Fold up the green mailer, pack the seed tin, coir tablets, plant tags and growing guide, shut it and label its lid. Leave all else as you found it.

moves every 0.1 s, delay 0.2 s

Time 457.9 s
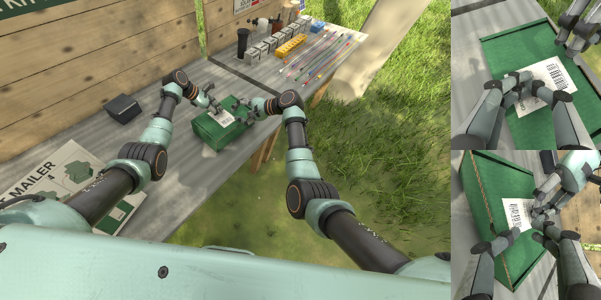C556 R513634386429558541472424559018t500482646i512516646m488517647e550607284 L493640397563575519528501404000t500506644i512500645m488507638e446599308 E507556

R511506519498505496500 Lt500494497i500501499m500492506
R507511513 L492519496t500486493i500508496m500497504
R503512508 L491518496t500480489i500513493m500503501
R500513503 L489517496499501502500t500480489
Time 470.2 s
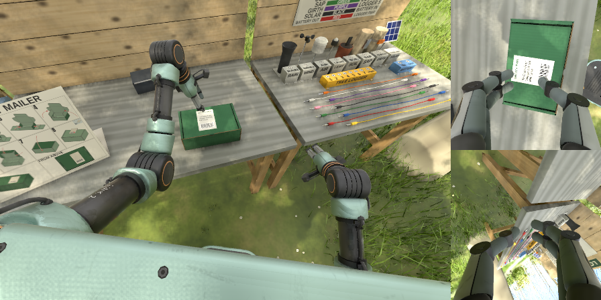C556 R581637332518565573441448561018t500481646i512516646m488517647e567629215 L475619385526594525528517405040t500529646i512472647m488472647e450604302 E507556

L431490511500498507500
L433486508500497506500
L434483505500497506500
L436481503500497506500
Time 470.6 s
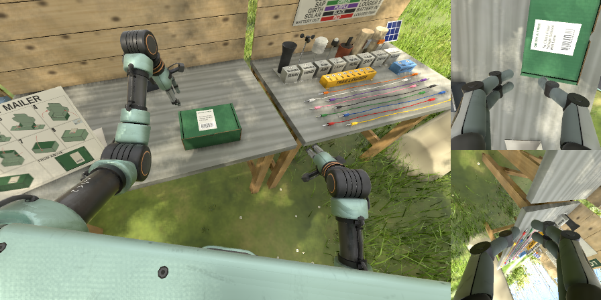C556 R582637332518565573441448561018t500481646i512516646m488517647e567629215 L449616391515596525528520406040t500529646i512472647m488472647e436599306 E507556

L435481501500497505500
L434479498500496505500
L435478495500496504500
L437475492501496504500
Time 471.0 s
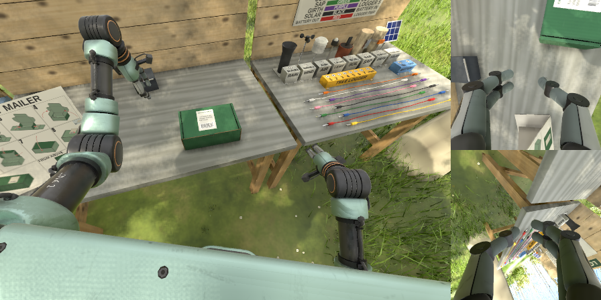C556 R581637332518565573441448561018t500481646i512516646m488517647e567629215 L421609393508596525531522408040t500529646i512472647m488472647e420592309 E507556

L438474489501495503500
L438473486500495503500
L440473484500495503500
L441473483501495503500
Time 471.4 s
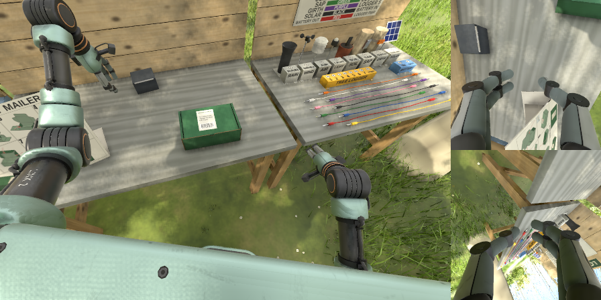C556 R581637332518565573441448561018t500481646i512516646m488517647e567629215 L395599391501596527536524410040t500529646i512472647m488472647e405584308 E507556

L440474482502495503500
L440478485502495503500
L440482488502495503500
L438488490502495504500
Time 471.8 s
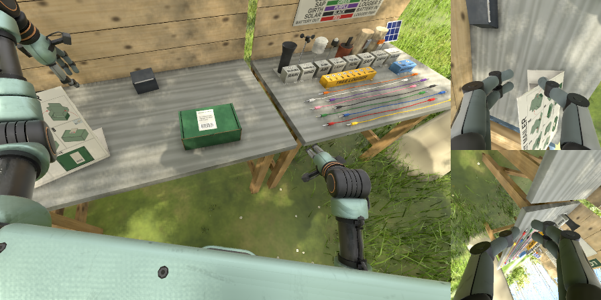C556 R582637332518565573441448561018t500481646i512516646m488517647e567629215 L369589385496596528541527413040t500529646i512472647m488472647e393575304 E507556

L436494489501495505500
L435501486500496506500
L441505483499497506500
L462504487
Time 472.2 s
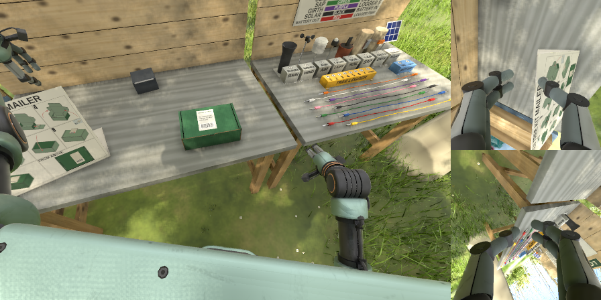C556 R582637332518565573441448561018t500481646i512516646m488517647e567629215 L343585381490595529545530416040t500529646i512472647m488472647e386564302 E507556

L488500494
L500498499
hold
hold
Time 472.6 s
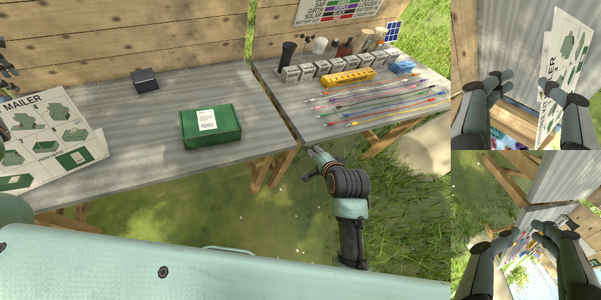C556 R582637332518565573441448561018t500481646i512516646m488517647e568629215 L330587378485595528546532417040t500529646i512472647m488472647e384557302 E507556

hold
L501499498
L503505495t500498500i500501500m500501500
L507515490500499500500t500493498i500505499m500505499
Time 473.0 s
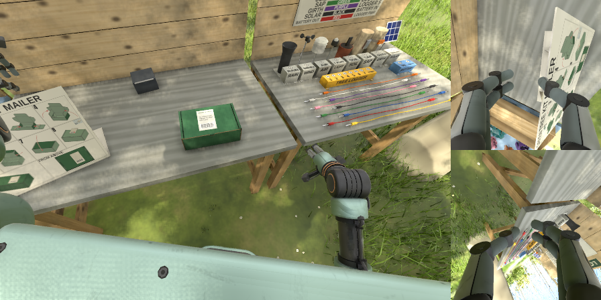C556 R582637332518565573441448561018t500481646i512516646m488517647e567629215 L330587378485595528546532417040t500529646i512472647m488472647e384557302 E507556

L510523486t500497500i500502500m500502500
L509525485t500494498i500505499m500505499
L508521487t500497501i500504501m500504501
L506514490t500497501
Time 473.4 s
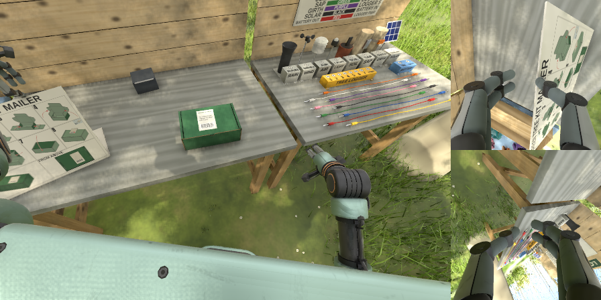C556 R582637332518566573441448561018t500481646i512516646m488517647e567629215 L332594374484595528546532417033t500525645i512475646m488475646e381566296 E507556

L505508494t500498501i500504500m500504500
Lt500496500i500505500m500505500
Lt500495500i500505500m500506500
Lt500501500i500505500m500505500
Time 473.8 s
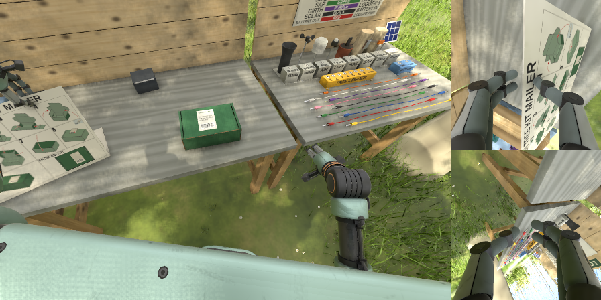C556 R582637332518565573441448561018t500481646i512516646m488517647e568629216 L334600372484595528546532417024t500521645i512479647m488479647e376572289 E507556

Lt500502500i500505500m500505500
Lt500502500i500505500m500505500
Li500505500m500505500
Li500505500m500505500
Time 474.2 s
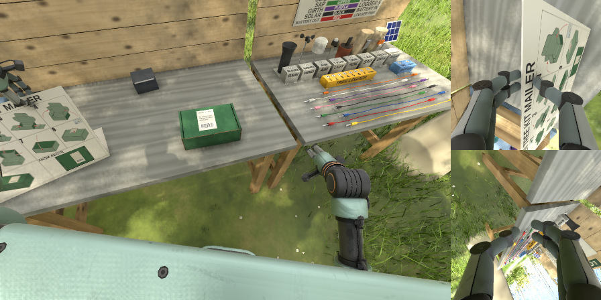C556 R582637332518565573441448561018t500481646i512516646m488517647e567629215 L334600371485595528546532417018t500520646i512485647m488486647e376572289 E507556

Li500505500m500506500
Li500505500m500506500
Li500506500m500505500
Lt500491497i500506497m500506497
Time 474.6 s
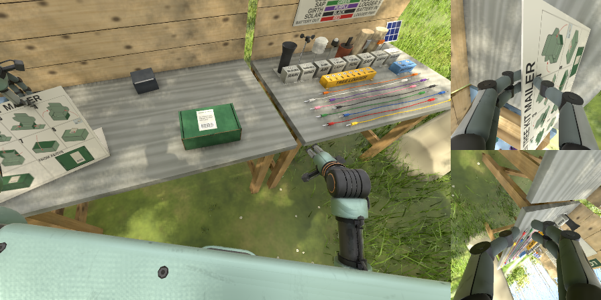C556 R582637332518565573441448561018t500481646i512516646m488517647e567629215 L334600371485595528546532417012t500521646i512491647m488492647e376572289 E507556

Lt500482493i500511493m500511493
Lt500475488i500517490m500517490
Lt500478490
L501498499501500501500i500518491m500517491
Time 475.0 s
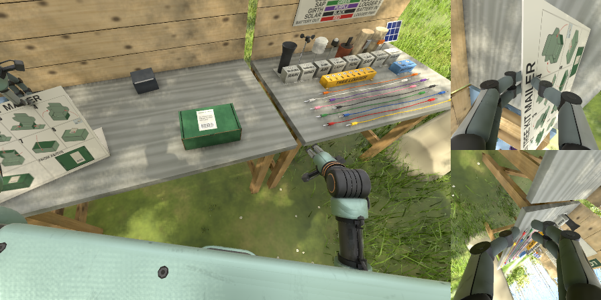C556 R582637332518565573441448561018t500481646i512516646m488517647e568629215 L334600371485595527547531417004t500516644i512495646m488495646e376572289 E507556

Lm500518491
Lt500481491
hold
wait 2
L501498500
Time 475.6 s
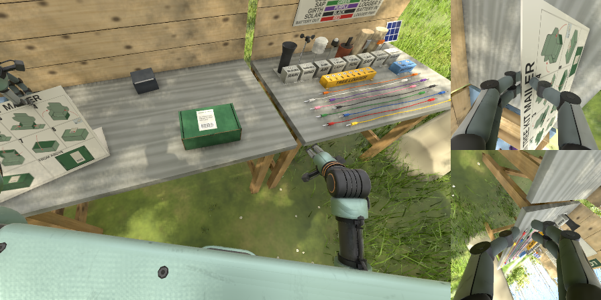C556 R582637332518565573441448561018t500481646i512516646m488517647e567629215 L334600371485595527547531417002t500514643i512495646m488495646e376572289 E507556

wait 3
L506498502
L512498505
L520498509
L527499513
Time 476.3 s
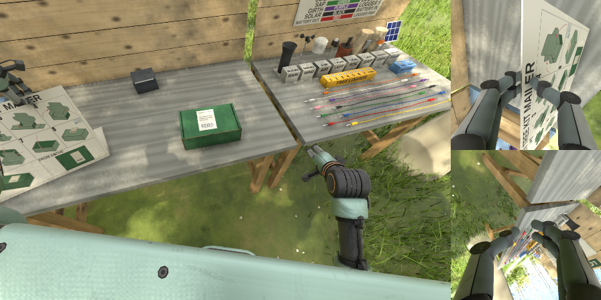C556 R582637332518565573441448561018t500481646i512516646m488517647e568629216 L334600372485595527547531417002t500514643i512495646m488495646e377572289 E507556

L536499517m500519489
L541499520
L544499521
L545499522
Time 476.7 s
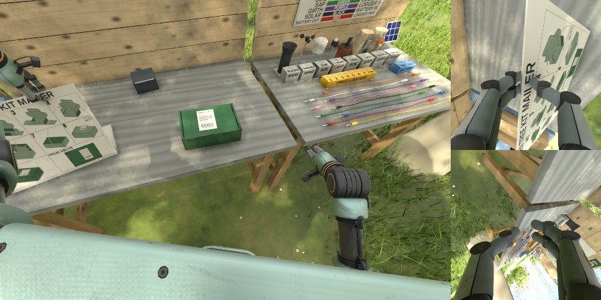C556 R582637332518565573441448561018t500481646i512516646m488517647e568629216 L345600377485595527546531417002t500514643i512495646m488495646e381575293 E507556

L545499521
L544498521
L539498518
L533499515
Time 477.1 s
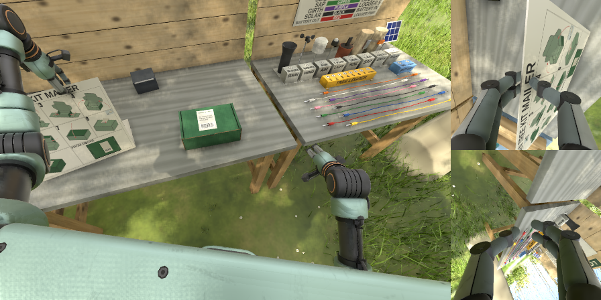C556 R582637332519565573441448561018t500481646i512516646m488517647e567629215 L363600385485595527546531417002t500514643i512495646m488495646e391579301 E507556

L522499510
L515499506
L508499502
Lt500482492m500520488
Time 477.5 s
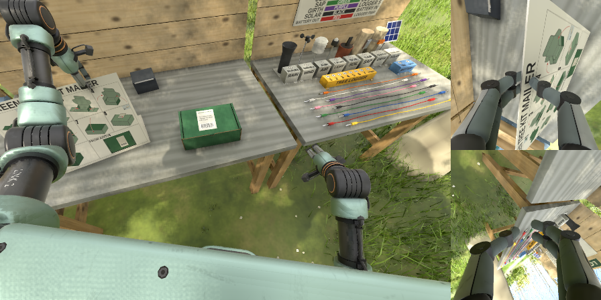C556 R581637332518565573441448562018t500481646i512516646m488517647e567629215 L376600391485595527546531417002t500514643i512496646m488495646e400581306 E507556

hold
hold
Rt500492500i500509500m500508500 Lt500491497i500509496m500511495
Rt500484500i500517500m500517500 Lt500500499i500501500m500501500
Rt500477500i500524500m500524500 Lt500502500i500499500m500499500
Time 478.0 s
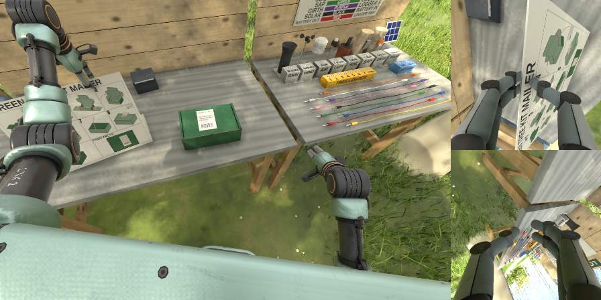C556 R582637332518565573441448561019t500481646i512517647m488517647e567629215 L378600392485595527546531417002t500514643i512496646m488495646e401581307 E507556

Rt500479500i500522500m500521500 Lt500503500i500497499m500498499
Ri500514500 Lt500504500i500497499m500497499
Lt500509502i500488500m500488500
Lt500513502i500483500m500482499
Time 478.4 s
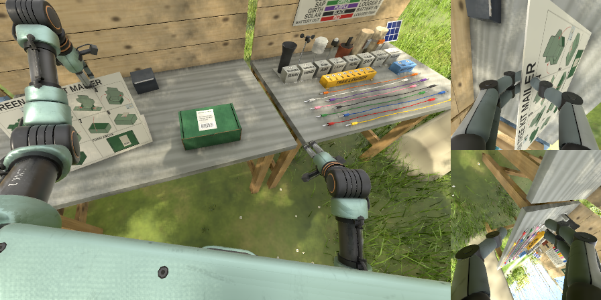C556 R582637332518565573441448561068t500457646i512541647m488541647e567629215 L378600392484595528546532417007t500517643i512493646m488492647e401581307 E507556

Lt500508502i500487501m500486500
Lt500502501m500494500
Lt500496500
hold
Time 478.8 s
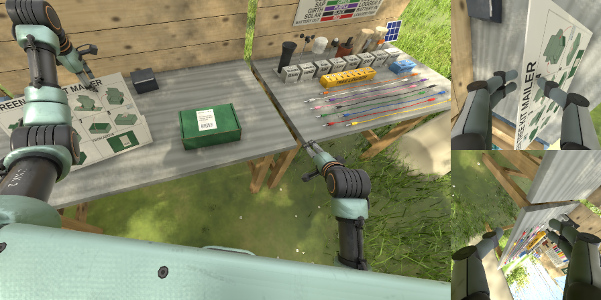C556 R582637332518565573441448561075t500453646i512545647m488545647e567629215 L378600392484595528546532417033t500528645i512478646m488476646e401581307 E507556

Lt500498500m500501500
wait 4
L500498499t500505500i500495500m500495500
hold
hold
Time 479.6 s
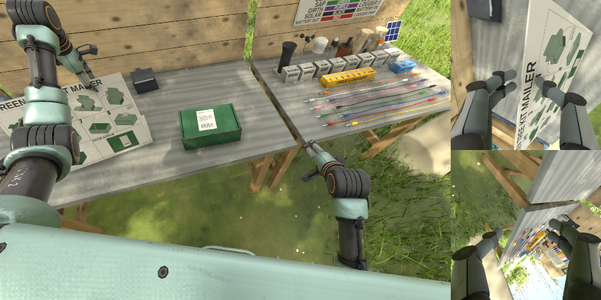C556 R582637332518565573441448561075t500453646i512545647m488545647e567629215 L378600392484595528546532417030t500524645i512477647m488477646e401581307 E507556

L501498499
L499491503
L496479509
L497471513501501500500t500509500i500491500m500491500
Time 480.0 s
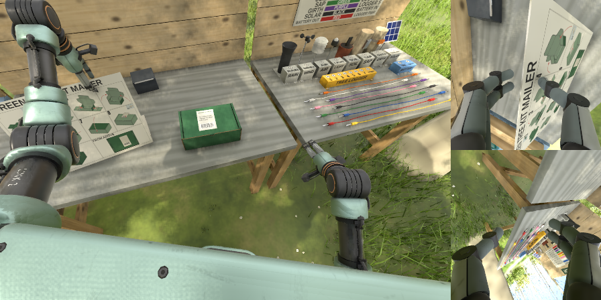C556 R582637332518565573441448561075t500453646i512545647m488545647e567629215 L378599392484595528546532417039t500529645i512472647m488472646e401581307 E507556

L502471512502503501500t500517500i500483500m500483500
L516479506504508502500t500516500i500484500m500484500
L533489497506514502500
L546499488507518503500
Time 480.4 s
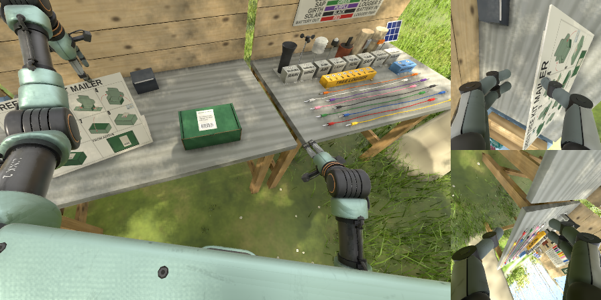C556 R582637332518565573441448561075t500453646i512545647m488545647e567629215 L377591397485594529545533417055t500537645i512464647m488464647e404573312 E507556

L553506481508520503500t500501500
L557513477507521503500
L553523477505519503500
L549531479505516503500
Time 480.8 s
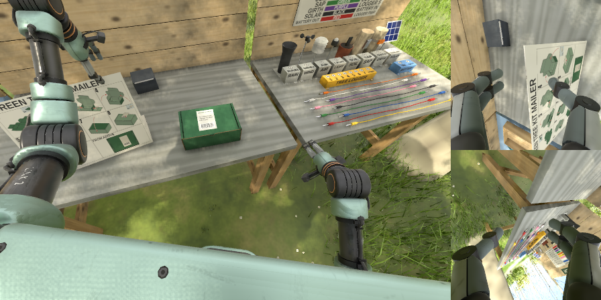C556 R582637332518565573441448561075t500453646i512545647m488545647e567629215 L394589394489590541523543413074t500546645i512455647m488455646e404584307 E507556

L546541480506513502500
L542546481507510501500
L540549479507508500500
L540549475508507499500
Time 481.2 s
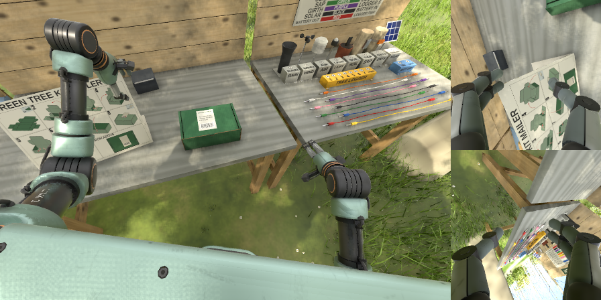C556 R581637332518565573441448561075t500453646i512545647m488545647e567629215 L414601385496586551501551414075t500547645i512455647m488455646e405601295 E507556

L539545468509506498500
L539542461510505497500
L537534455510504496500
L533527455510504495500
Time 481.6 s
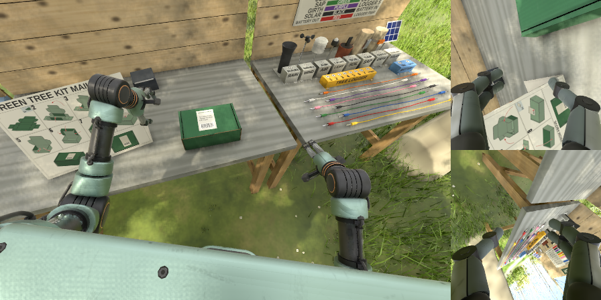C556 R581637332518566573441448562075t500453646i512545647m488545647e567629215 L430621375502580561493561421075t500547645i512455647m488455646e410617276 E507556

L520514471506502496500
hold
L500500500
hold
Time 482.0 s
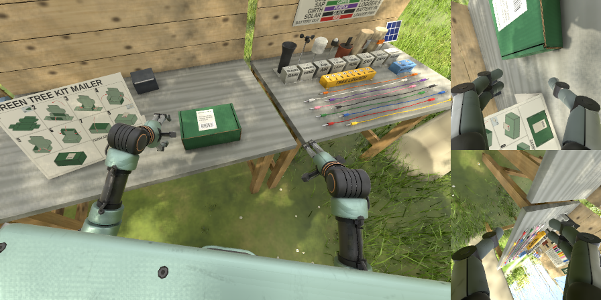C556 R581637332518565573441448561075t500453646i512545647m488545647e567629216 L443632360509571570493571429075t500547645i512455647m488455646e415626251 E507556

hold
hold
L500498497
hold
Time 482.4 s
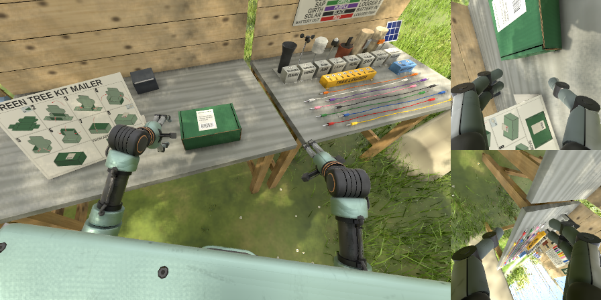C556 R582637332518566573441448562075t500453646i512545647m488545647e567629216 L443633359510571570493570429075t500547645i512455647m488455646e415626251 E507556

hold
hold
B496498500
B485494500
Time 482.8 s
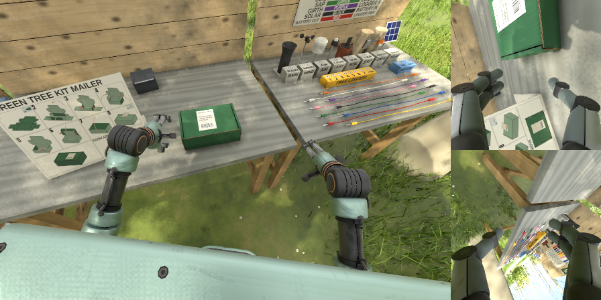C556 R581637332518565573441448561075t500453646i512545647m488545647e567629216 L443632359510571570493570429075t500547645i512455647m488455646e415626251 E507556

B470487500
B458481500
B449477500
B445476500
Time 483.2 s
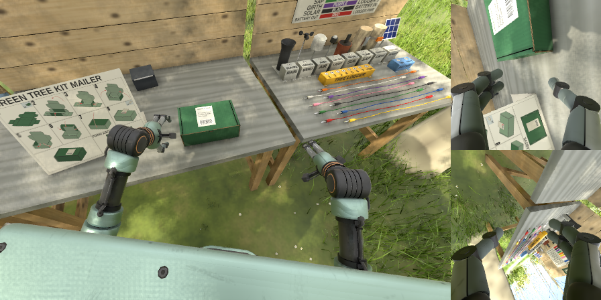C557 R582637331519566573441448562075t500453646i512545647m488545647e567628215 L443633358510571569494570429075t500547645i512455647m488455646e414626250 E507556

B448477500
B455480500
B466485501
B479491501
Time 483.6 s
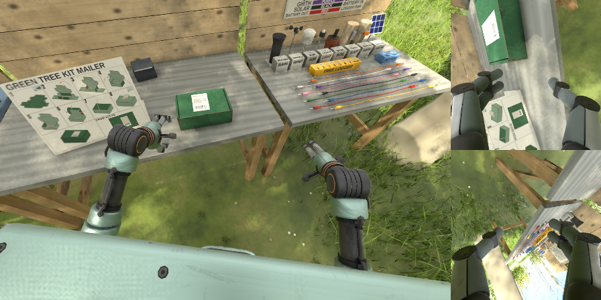C556 R581637333518565574441447561075t500453646i512545647m488545647e566629219 L443632360510571570493570429075t500547645i512455647m488455646e414626254 E507556

hold
hold
hold
L499501501
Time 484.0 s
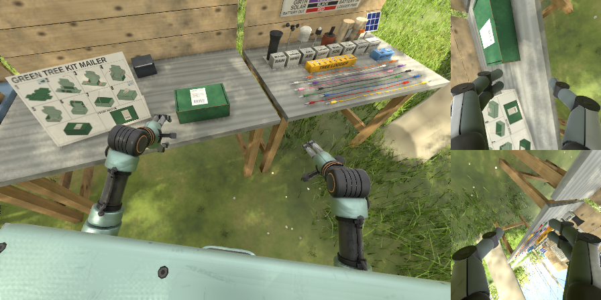C556 R581637333518565574441447561075t500453646i512545647m488545647e567629217 L443632360509571570493571430075t500547645i512455647m488455646e414626252 E507556

L500498497
hold
hold
hold
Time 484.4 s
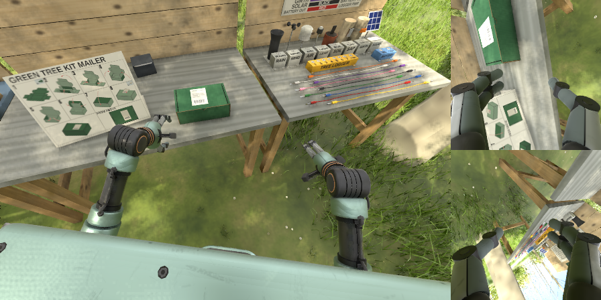C556 R581637332518565573441448561075t500453646i512545647m488545647e567629216 L443632359510571570493570429075t500547645i512455647m488455646e414626251 E507556

hold
hold
hold
hold
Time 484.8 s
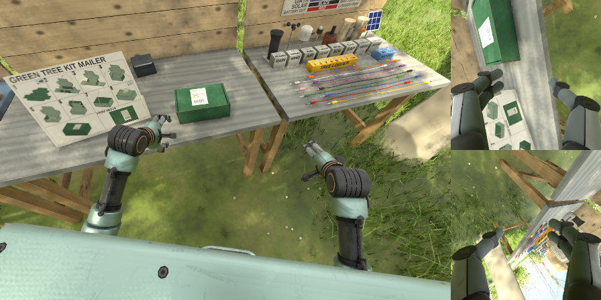C556 R582637332518566573441448561075t500453646i512545647m488545647e567629216 L443633359510571570493570429075t500547645i512455647m488455646e415626251 E507556

hold
hold
hold
hold
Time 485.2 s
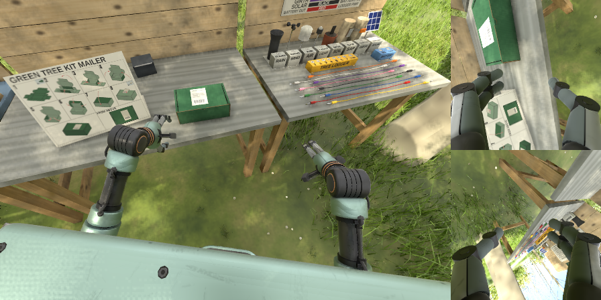C556 R581637332518565573441448561075t500453646i512545647m488545647e567629216 L443632359510571570493570429075t500547645i512455647m488455646e414626251 E507556

hold
hold
hold
hold
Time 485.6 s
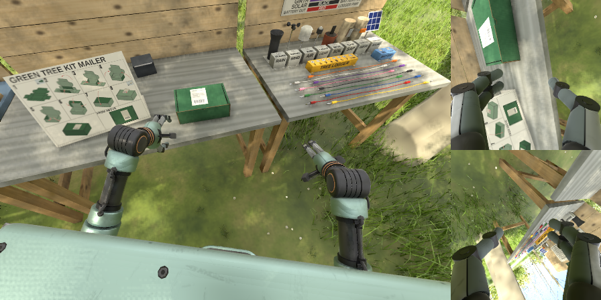C556 R581637332518565573441448561075t500453646i512545647m488545647e567629216 L443633359510571570493570429075t500547645i512455647m488455646e414626251 E507556

hold
hold
hold
hold
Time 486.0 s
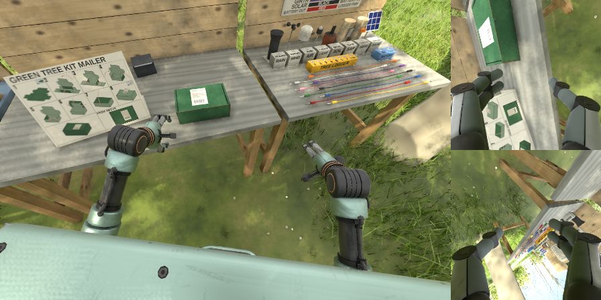C556 R581637332518565573441448561075t500453646i512545647m488545647e567629216 L443633359510571570493570429075t500547645i512455647m488455646e414626251 E507556

done
